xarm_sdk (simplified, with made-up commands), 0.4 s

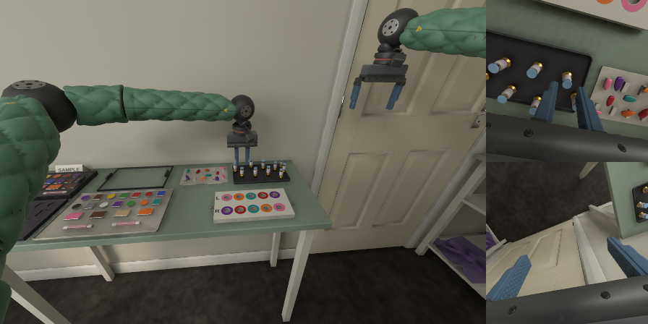R 802 -383 296, 0 0 -100, 0 100 0, 110. L 779 50 78, 0 0 -100, -15 99 0, 27. Camera 154 3 433, 87 6 -50, 7 -100 0
right.set_servo_cartesian([802.2, -383.4, 296.2, 179.9, -0.1, 180.0])
right.set_gripper_position(850)
left.set_servo_cartesian([778.8, 50.2, 77.8, 179.9, -0.2, -171.2])
left.set_gripper_position(206)

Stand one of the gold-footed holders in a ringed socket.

right.set_servo_cartesian([801.2, -383.5, 296.8, 179.9, -0.2, 180.0])
left.set_servo_cartesian([779.4, 49.3, 76.6, 180.0, 0.1, -171.2])
